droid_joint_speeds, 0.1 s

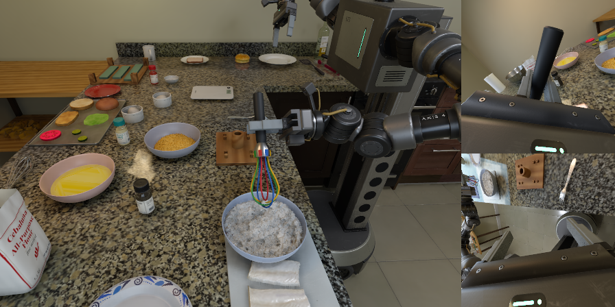R joints 129 40 -97 139 -47 15 -166, 378 -85 328, 15 55 -82, 22 -83 -52, 110. L joints 62 85 -92 120 35 -31 28, 582 495 260, 100 2 0, 1 -73 -68, 23. Torso joints 805. Camera 681 1016 559, -8 -81 -58, -100 9 1

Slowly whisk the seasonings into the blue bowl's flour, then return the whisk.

[-0.01, 0.00, 0.00, 0.01, 0.00, -0.02, 0.00, 0.00, -0.19, -0.16, -0.23, 0.09, 0.44, 0.12, -1.37, 1.00, 0.005]
